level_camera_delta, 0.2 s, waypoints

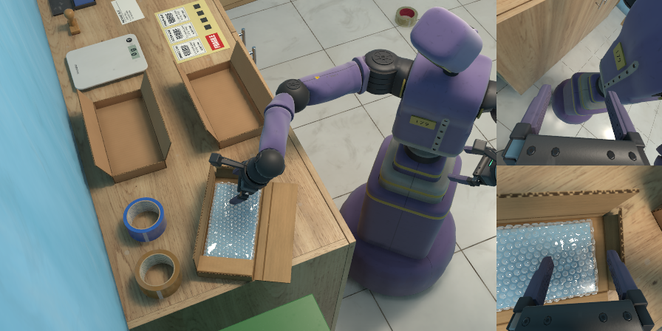R -79 1182 768, -47 85 23, 10 -21 97, 67. L 439 1084 752, -58 58 58, 56 -23 79, 68. Camera 1231, -3 82 57, 100 4 0

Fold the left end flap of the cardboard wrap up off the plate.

R505493460491491512460 L501500500
